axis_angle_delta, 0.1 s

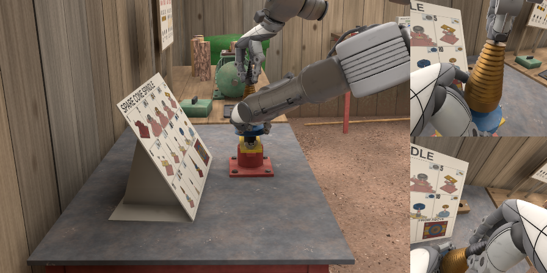R 616 -79 261, 0 1 -100, 67 -74 -1, 16, tips 16 32 134, 26 64 135, 7 65 134, -11 47 60. L 607 -74 123, -21 -69 -69, -93 36 -7, 43, tips 13 -13 133, 26 -96 135, 7 -49 67, -11 -47 60. Base. Camera 665 1177 474, 6 -96 -29, -100 -5 -3

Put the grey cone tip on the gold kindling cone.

right position: -0.2 0.1 0.0; rotation: -0.04 0.01 -1.00 25.5; gripper: 0.1; thumb: -0.2 2.7 -1.0; index: -0.4 -1.6 -0.6; middle: -0.1 -1.2 -0.5; ring: 0.0 -0.1 0.0
left position: 0.1 0.0 0.1; rotation: 0.42 0.89 0.15 0.6; gripper: 2.8; thumb: -0.8 -4.9 -1.6; index: -0.5 5.8 -1.8; ring: 0.0 0.0 0.0
base: 0.0 0.0 0.0
